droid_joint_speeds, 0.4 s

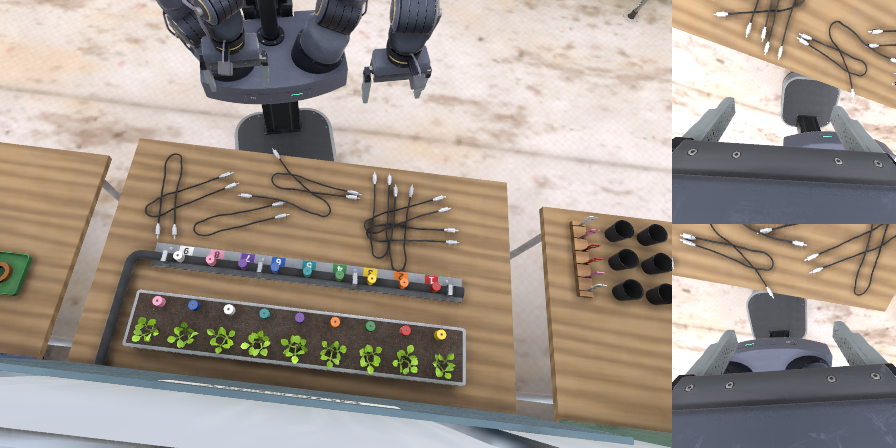R joints -30 13 7 90 -17 89 39, 369 -80 1189, 0 0 -100, 0 -100 0, 110. L joints -9 14 1 75 -20 94 8, 451 258 1205, 0 0 -100, 0 -100 0, 110. Torso joints 542. Base. Camera 1017 12 1957, -34 9 -94, 15 99 5

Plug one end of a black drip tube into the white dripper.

[0.00, 0.01, 0.00, -0.01, 0.00, 0.00, 0.00, 0.00, 0.01, 0.01, 0.00, -0.01, 0.00, 0.00, -0.01, 0.00, 0.000, 0.012, 0.020, -0.026]
